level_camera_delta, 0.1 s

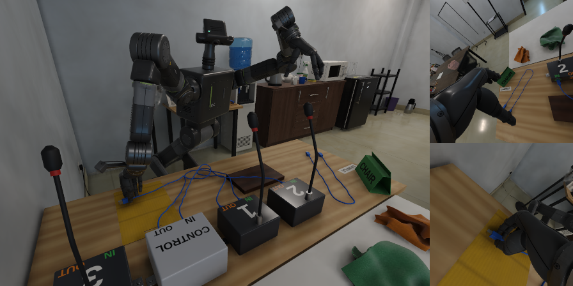R -303 485 620, -2 99 -12, -61 8 79, 8, tips 15 34 124, 21 58 125, 4 56 125, -13 52 122, -28 53 109. L 334 95 863, 0 100 0, -81 0 58, 96, tips 15 12 123, 21 -106 124, 4 -106 125, -13 -107 122, -28 -104 102. Base. Camera 1269, 0 40 91, 100 0 0

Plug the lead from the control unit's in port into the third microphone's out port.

R501495499485500487492t502519492i499489496m500494497r500499500l500499500 L500500501500500500500 B500500500
